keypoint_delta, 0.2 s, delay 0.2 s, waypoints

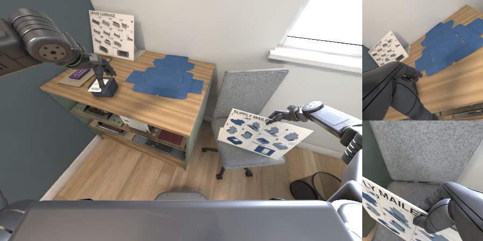R 500 577 399, -55 82 -16, 24 34 91, 0, tips 13 30 104, 18 40 105, 5 41 103, -10 40 102, -22 39 91. L -265 277 372, 0 100 0, 0 0 -100, 81, tips 13 10 103, 18 -89 104, 3 -90 105, -11 -90 102, -24 -88 86. Base. Head 0 54. Camera 1340, 0 82 58, 100 0 0

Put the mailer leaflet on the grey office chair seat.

R501514498500500504500500504t502524489i497483491m500495497r500496498l500500500 L499500500500500500500500500 E500499
